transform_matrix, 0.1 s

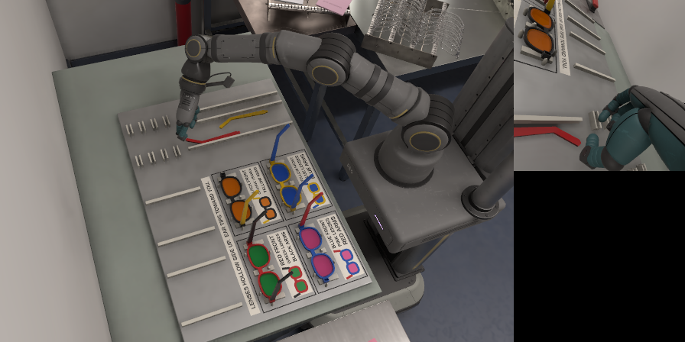R 533 -263 54, 3 3 -100, 68 73 4, 12, tips 15 22 90, 14 57 92, 5 37 62. Base. Camera 715 460 1088, -25 -46 -85, -93 35 9
matrix: -0.732 0.680 0.026 0.533 0.681 0.732 0.028 -0.263 -0.001 0.038 -0.999 0.054; gripper: 0.012; thumb: 0.015 0.022 0.090; index: 0.014 0.057 0.092; middle: 0.005 0.037 0.062
base: 0.000 0.000 0.000

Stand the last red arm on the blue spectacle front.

matrix: -0.738 0.674 0.035 0.534 0.674 0.737 0.043 -0.268 0.004 0.055 -0.998 0.046; thumb: 0.015 0.021 0.091; middle: 0.006 0.037 0.062
